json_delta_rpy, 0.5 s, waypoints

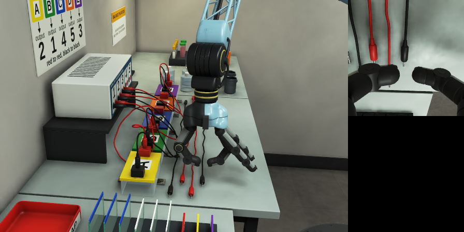R 496 450 57, -6 9 -99, -93 -37 3, 15, tips 0 -21 158, 30 125 157, 0 18 160, -30 123 159. Base. Camera 214 1235 550, 39 -83 -39, -90 -44 2

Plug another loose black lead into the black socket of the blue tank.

{"arm": {"position": {"x": 6.7, "y": -20.9, "z": -48.3}, "rotation": {"roll": 0.0, "pitch": 0.0, "yaw": 0.5}, "grip": 0.11, "thumb": {"thumb_x": 0.0, "thumb_y": 0.1, "thumb_z": 0.0}, "index": {"index_x": 0.0, "index_y": -0.2, "index_z": 0.4}, "middle": {"middle_x": 0.0, "middle_y": 0.1, "middle_z": 0.5}, "ring": {"ring_x": 0.0, "ring_y": 2.3, "ring_z": -2.2}}}
